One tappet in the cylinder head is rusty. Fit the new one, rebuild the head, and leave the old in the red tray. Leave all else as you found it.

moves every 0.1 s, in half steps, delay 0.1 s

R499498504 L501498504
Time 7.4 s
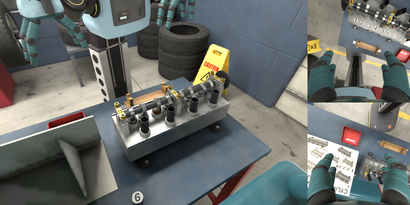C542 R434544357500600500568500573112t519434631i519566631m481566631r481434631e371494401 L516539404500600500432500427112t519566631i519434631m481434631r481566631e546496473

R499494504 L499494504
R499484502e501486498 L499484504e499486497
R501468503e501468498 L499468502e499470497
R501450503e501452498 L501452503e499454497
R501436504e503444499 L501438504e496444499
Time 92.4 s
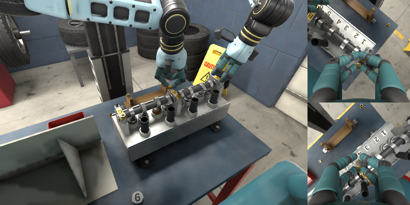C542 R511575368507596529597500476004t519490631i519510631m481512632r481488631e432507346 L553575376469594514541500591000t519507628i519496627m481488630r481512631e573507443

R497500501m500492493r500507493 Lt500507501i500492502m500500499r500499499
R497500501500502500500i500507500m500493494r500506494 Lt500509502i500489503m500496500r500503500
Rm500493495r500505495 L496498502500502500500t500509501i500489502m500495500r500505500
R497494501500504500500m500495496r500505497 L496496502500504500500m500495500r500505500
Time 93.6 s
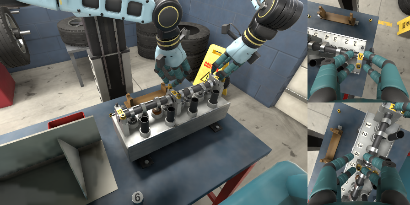C542 R513573367520596520571500429020t519482631i519518631m481515630r481485630e428503344 L554573377475590536582500557020t519518631i519482631m481482631r481519631e569507435

R502496487501642498500 L506494502517642504500
R500498488499642497500r500499500 L506496502511642498500
R496498488499642497500 L507496500505642496500
R496498488498642499500 L508498498501642498500
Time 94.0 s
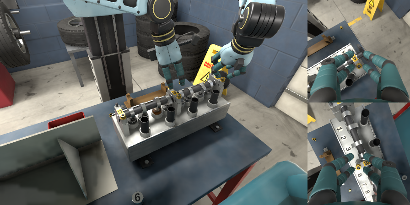C542 R514573364529596500499500400020t519482631i519518631m481518631r481482631e427497344 L557572377509586550598501482020t519518631i519482631m481482631r481519631e564506424

R493498488500642500500 L508498496498642499500
R490498489500642500500 L506498494495642504500e524470540
R488498490498642499500 L507500493492642512500e534472561
R484498492498642499500 L504500493494642520500e540474581
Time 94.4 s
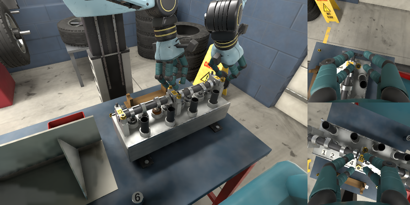C542 R513573361522596482435500424020t519482631i519518631m481518631r481482631e433494347 L559572376539587531563500422020t519518631i519482631m481482631r481519631e566502427

R482498495497642501500 L503500492496640524500e540482593
R481500500499642502500 L500500488501640524500e533488591
R481500504499642502500 L497502486505640525500e527494587
R481500507500642500500 L494500487507642522500e519496577
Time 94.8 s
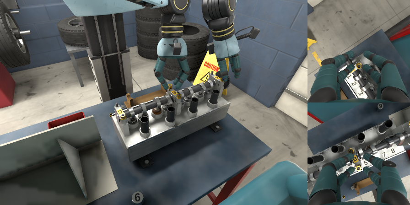C542 R510573360499596471400500503020t519482631i519518631m481518631r481482631e441495351 L560573373536593493479501402020t519518631i519482631m481482631r481519631e572498440

R483498508498642499500 L492500487507642514500
R483498511499642502500 L488498490503642507500
R487498513499642502500 L484498492501640503500
R487500516499642502500 L483498496499640502500
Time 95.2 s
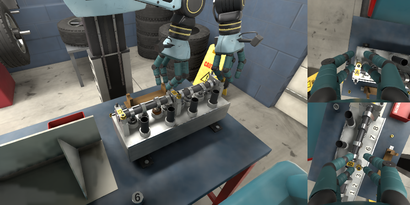C542 R507573361478596481433500574020t519482631i519518631m481518631r481482631e446498355 L558573371516596476415501448020t519518631i519482631m481482631r481519631e575498452

R491500518500642500500 L484498499499640502500e502504525
R493500517500640500500 L483500501499640502500e500500512
R497502515500640500500 L483502503499642502500
R500508514500636500500 L484506506499636502500
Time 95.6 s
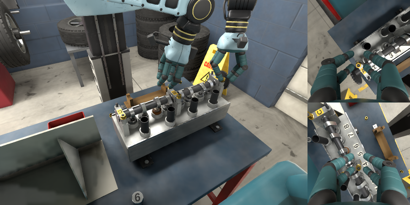C542 R506573365471596502507500600020t519482631i519518631m481518631r481482631e447502356 L555574371493596472403500524020t519518631i519482631m481482631r481519631e575499457

R503512514500622500500 L486508507499622502500
R502512511500598500500 L488512507499600502500
R502510508500568500500 L491508506497568501500
R499506504500540500500 L494506506498540499500
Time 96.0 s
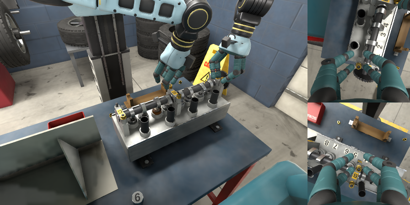C542 R507575367478596519566500575020t519482631i519518631m481518631r481482631e444505354 L553575372477596482438500579020t519518631i519482631m481482631r481519631e575500455

L495502504500520500500
hold
hold
L497498501
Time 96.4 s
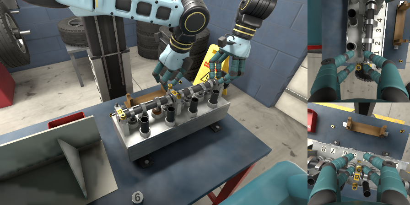C542 R507575367480596522575501566020t519482631i519518631m481518631r481482631e443505353 L553576372474595485449500586020t519518631i519482631m481482631r481519631e575501454

hold
Rt500504500i500497500m500496500r500503500 Lt500497500i500503500m500503500r500497500
R497498501500498500500t500505500i500495500m500495500r500505500 L497498501498498499500t500496500i500504500m500504500r500496500
R497498501500494500500t500505500m500495500 L497498501498496499500t500496500i500504500r500496500
R497498501500492500500t500505500i500495500m500495500r500505500 Lt500496500i500504500m500504500r500496500
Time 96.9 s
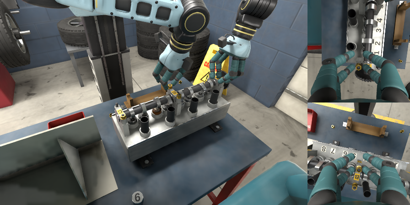C542 R507575367480596522575500566017t519483631i519517631m481517631r481483631e443505353 L553576372474596485449500586017t519517631i519483631m481483631r481518631e575501453

Rt500504500i500496500m500496500r500505500 Lt500496500i500504500m500504500r500496500
Rt500503498i500495498m500494497r500505498 L497498501501498498500t500496500i500504500m500504500r500496500
R496498499501498498500t500506497i500489495m500487494r500512495 Lt500499500i500503499m500504499r500496499
R496500499501496498500t500510494i500484491m500481490r500518490 L497498501500496500500t500495497i500510495m500511495r500488495
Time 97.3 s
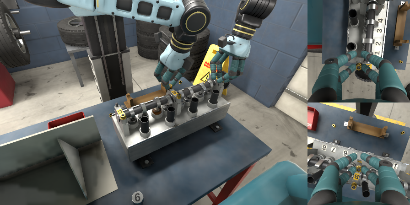C542 R507575367480596521573501569005t519490631i519511631m481513632r481487631e443505353 L553576372475596484447500585006t519511631i519488631m481487631r481514631e575501454

R496498499500494500500t500510495i500484491m500479489r500520489 L497498501500494500500t500490494i500517491m500519490r500481490
R496498499500484500500t500507497i500488494m500480490r500519491 L498498499500484500500t500489494i500518490m500521489r500478489
R494498498500472500500t500500501i500499499m500489495r500509496 L498498499500472500500t500493496i500512494m500519490r500480490
R493498496500436500500t500495502i500506502m500496499r500502499 L502498497500440500500t500499500i500502499m500510496r500490496
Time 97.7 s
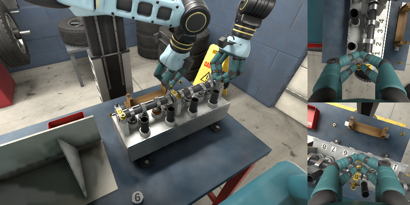C542 R507575367479596521570500571000t519494628i519505627m481512631r481489630e444505353 L553576372476596484444500583000t519507628i519496627m481488630r481512630e575501454

R491498492498400499500 L506498494500404500500t500505502i500494502m500502499r500498499e499490516
R492498487498370499500t500498500i500502501m500494498r500505498 L509498494500378500500i500494502e501486513
R493498486500356500500t500506497i500491496m500485493r500514494 L512498496500366500500
R497498483500350500500t500512494i500482491m500477488r500522489 L511498498498362499500t500497499i500504498m500509496r500490496
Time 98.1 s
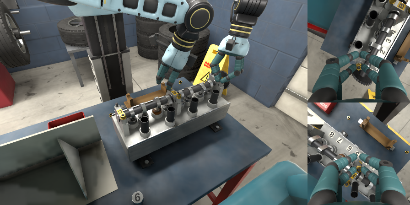C542 R506575365473596509530500595004t519489630i519509629m481513631r481487631e446504355 L554576371485596475414500551002t519510630i519492629m481487630r481513631e575500456

R501498484499350502500t500511495m500477488r500522489 L512498500498360499500t500490495i500514493m500518491r500481491
R505498484498348499500t500504498i500494497m500484493r500515493 L512496503498360499500t500488494i500518491m500522489r500477489
R509498487500350500500t500497501i500504501m500494497r500505498 L513496506498358499500t500492496i500513494m500519491r500480490
R509496489500350500500t500495502i500507502m500497499r500502499 L511496509495358497500t500499500i500502500m500510496r500490496e494498455
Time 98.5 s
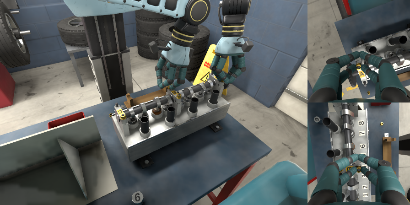C542 R506575362474596488458500591000t519493628i519504627m481512630r481488630e447501356 L557576370504596472401500485000t519507628i519495627m481488630r481512630e575499455

R512498493500350500500i500506502 L507496512493358493500t500505502i500493502m500502499r500498499e490496443
R512498496498348499500t500502499i500498499m500489496r500509496 L503496514490360486500t500505502
R514498500498348499500t500509496i500487494m500481491r500518492e458472473 L500496514492360480500i500495502r500497499
R514498504500350500500t500512494i500482491m500477488r500522489 L496496514495360475500t500497499i500504498m500509496r500490496
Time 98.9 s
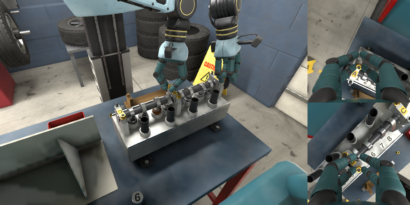C542 R509575360492596472404500528005t519489630i519510629m481513631r481487630e443498353 L560576372525595482441500419000t519510629i519493628m481487630r481513631e574499447

R512498508500350500500t500509496i500486493 L493494514499360473500t500490496i500514494m500518492r500481492
R511498512500350500500t500504499i500494497m500484493r500515493 L491494511503360473500t500488494i500518491m500522489r500478489
R508498513500350500500t500497502i500504502m500494498r500505498 L488496511508360477500e454522410
R506498516501350498500t500495502i500507503m500497499r500502499 L487496508508358484500t500496498i500506497m500515493r500486493e457524427
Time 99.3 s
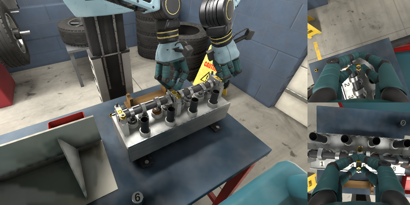C542 R513575361518596477422500437000t519493628i519504627m481511630r481488630e436494348 L560575375543590512525500403000t519507628i519496627m481488630r481511630e569501433

R502498518501350498500i500506502r500503499 L487496508507358493500t500503501i500496501m500506498r500496498e464524443
R500498519503348499500t500502499i500498499m500490496r500510496 L487498506504360498500t500505502i500493502m500503499r500499499
R495498518501348498500t500509496i500487493m500481491r500519492 L487498506500360500500i500494502
R493498517503348499500t500512494i500482491m500477488r500523489 L485498505496360502500t500499499i500502499m500510496r500491496
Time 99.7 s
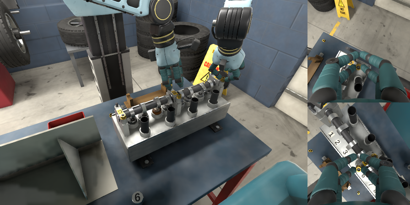C542 R514575364528596498496499400004t519489630i519510629m481512631r481487630e429496345 L558575377526586545587500450000t519510629i519493628m481487630r481512630e563505423

R489498517503350499500r500522489 L485498505490360501500t500491496i500513494m500519492r500482492
R486498515503350499500t500503498i500494497m500484492r500515493 L486500503485360497500t500488494i500518491m500522489r500478489
R483498511503352499500t500497502i500504502m500494498r500506498 L486500500481360492500t500491496i500514493
R486498510503386499500t500495502i500507503m500497499r500503499 L485500497480360487500t500497499i500506498m500514494r500485494
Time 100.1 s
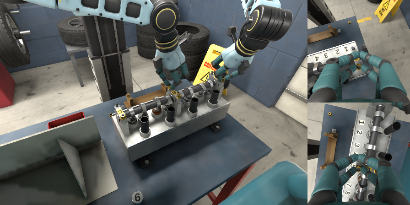C542 R513575367520596520572500431000t519493628i519504627m481511630r481488630e429502344 L555575378488588546596499527000t519507628i519496626m481489630r481512630e565508427

R489498505501432498500r500503499 L486498496481362485500t500503502i500496502m500505498r500495498
Rt500502499i500498499m500490496r500510496 L488498497486394488500t500505503i500493503m500502500r500498500
Rt500509496i500487493m500481491r500518491 Lm500502499r500497499
R496500502500498500500t500512495i500482491m500477488r500522489 L494498498497474498500t500498499i500502499m500509496r500490496
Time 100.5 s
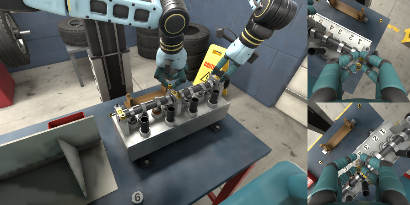C542 R511575368508596528596500474004t519489629i519510629m481513631r481487631e432505346 L553575376470593519553499585000t519510629i519493628m481487630r481513630e572508441

Rt500509496 Lt500491495i500513493m500518491r500482491
Rt500503498i500494497m500484492r500515493 Lt500488494i500518491m500522489r500478489
Rt500497501i500504501m500494497r500505498
Rt500495502i500507503m500497499r500502499 Lt500497499i500505498m500514494r500486494
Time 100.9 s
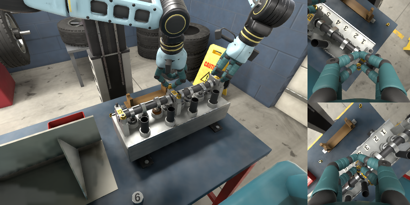C542 R511575368508596528597500475000t519493628i519504627m481512631r481488630e432505346 L553575376469594515542500591000t519507628i519496627m481488630r481512630e572508443

Rt500495502 Lt500499500i500501500m500510496r500489496
Rt500495502i500507503m500499500r500501500 Lt500504501i500496501m500505498r500494498
R497498501500502500500t500493502i500508502m500503500r500497501 Lt500509502i500489503m500498500r500501500
Rt500493501i500508501m500505500r500495501 L498498503500502500500t500511503i500486504m500494501r500505501
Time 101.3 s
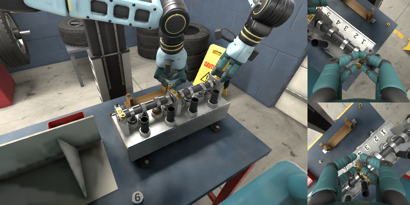C542 R511575368507596528597500475007t519488630i519511630m481513631r481487630e432505346 L553575376469594515542500591000t519509629i519495628m481488630r481513630e572508443

R497496501i500506501m500505500r500495501 Li500488503m500494501r500506501
R497494501500504500500t500498500 L498494503500504500500t500504501m500495501
R499492502500512500500r500498500 L499492502502512501500r500502500
R500490500500528500500t500501500i500500501 L499488502502528504500i500499500m500499500
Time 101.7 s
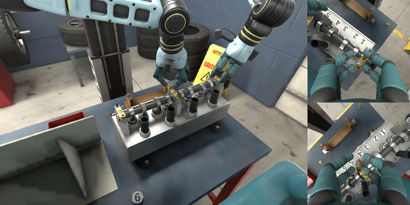C542 R511575368508596528596500473021t519481631i519518631m481518631r481482631e432505346 L553575376469594515543500590021t519519631i519482631m481483631r481518631e572508443

R501488498500552500500i500499500 L501486503504552508500
R503488495500586500500 L504486505511586512500t500499500i500501500
R507490493500614500500 L507488504517614514500
R507494490500630500500e479464491 L507492504523632513500
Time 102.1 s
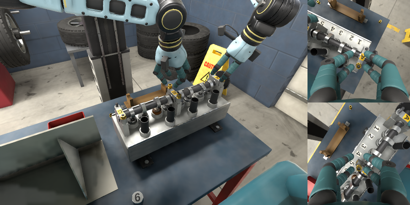C542 R512573368514596525587500450020t519482631i519518631m481519631r481482631e430503345 L554573377470592525564500576022t519519631i519481631m481482631r481518631e571508438

R506496487501638498500e492456497 L506494502522638510500e453492412
R503498488501640498500e502456504 L507494500517640504500e460470430
R500496488499642497500 L509496501510642499500
R496498488498642499500 L509496501504642498500
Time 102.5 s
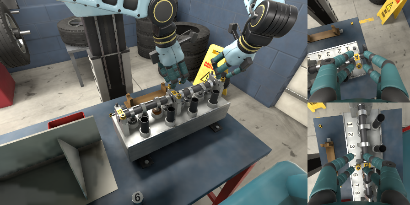C542 R514573365527596509529500404020t519482631i519518631m481519631r481481631e427497344 L556573377493587549599501512020t519518631i519482631m481482631r481518631e564507425

R494498487498642499500i500501500 L507498500501642498500
R492498487500642500500 L507498497498642499500
R490498489498642499500 L506498494495642504500e524470537
R488498490498642499500 L505500492492642512500
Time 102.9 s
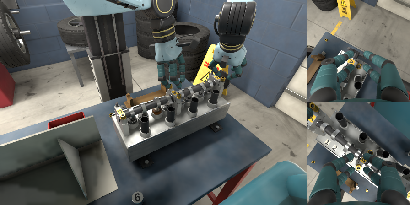C542 R513573362525596486452500412020t519482631i519518631m481519631r481481631e432492346 L558572377532586539577500437020t519518631i519482631m481482631r481518631e564502425

R486498493498642499500 L505500492492642519500
R483500496498642499500 L504500491496640524500
R481500500498642499500 L501500491501640524500
R482500502499642502500 L497500486505640525500
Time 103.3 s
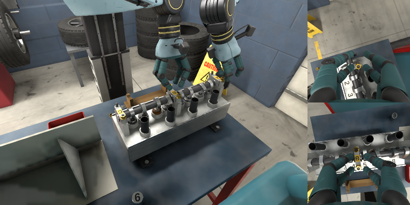C542 R511573360508596472404500473021t519482631i519519631m481519631r481481631e439492351 L560573374542591504508501400020t519518631i519482631m481482631r481518631e570498436

R482498505499642502500 L494500487507642522500
R483498508500642500500e533516526 L490500486507642514500
R483498511500642500500 L488498490503642507500
R484498513500642500500 L486498493501640503500
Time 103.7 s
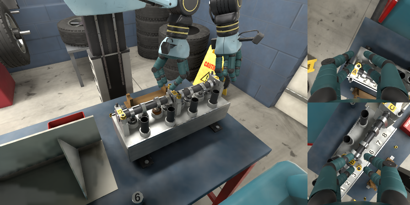C542 R508573360485596475414500551021t519482631i519519631m481519631r481481631e446495355 L559573372523595481434501425020t519518631i519482631m481482631r481518631e574498449

R487498516499642502500 L484498495499640502500e504498538
R491500518499642502500 L484498499499640502500
R495500516499640502500 L483498501499640502500
R499502516500640500500 L483500503499642502500
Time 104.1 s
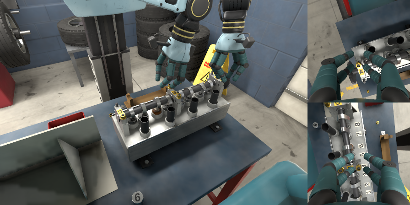C542 R506573363472596493477500597021t519482631i519519631m481519631r481481631e448498357 L556573371502596472400500495020t519518631i519482631m481482631r481518631e575498456

R502506516500636500500 L484506506499638502500
R501512513500624500500 L486510507499624502500
R502514511500602500500 L487512508499602502500
R500510507500570500500 L491510506498572499500
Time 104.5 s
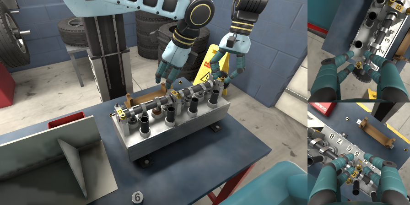C542 R507574366475596514551500586021t519482631i519519631m481519631r481481631e446501355 L554574371481596478424500565020t519518631i519482631m481482631r481518631e575500456

R499506504500542500500 L492506504498544499500
R498502503501520498500
R498500503 L496500502500508500500
hold
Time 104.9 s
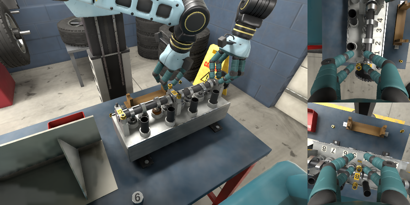C542 R507575367480596521575501566021t519482631i519519631m481519631r481481631e444502353 L553576372475596485449500586020t519518631i519482631m481482631r481518631e575501454

hold
R497498501500500500500
Rt500502500i500497500m500498500r500503500 Lt500497500i500502500m500502500r500498500
Rt500505500i500495500m500495500r500505500 Lt500495500i500505500m500505500r500495500
R497498501500498500500i500495500r500505500 Lt500495500
